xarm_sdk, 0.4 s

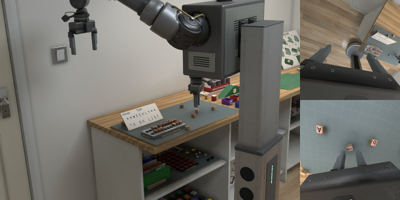R 419 -374 66, 0 0 -100, -29 96 0, 30. L 564 289 472, 0 0 -100, 0 -100 0, 110. Base. Camera -715 1408 750, 61 -74 -30, -78 -63 -4
right.set_servo_cartesian([418.5, -373.7, 66.2, 179.9, 0.1, -163.2])
right.set_gripper_position(230)
left.set_servo_cartesian([563.5, 289.5, 472.1, 180.0, 0.0, 0.0])
left.set_gripper_position(850)
base.move(0.0, 0.0, 0.0)

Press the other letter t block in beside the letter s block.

right.set_servo_cartesian([418.0, -374.7, 48.1, 179.9, 0.1, -162.6])
left.set_servo_cartesian([563.3, 289.0, 472.4, 180.0, 0.0, 0.0])
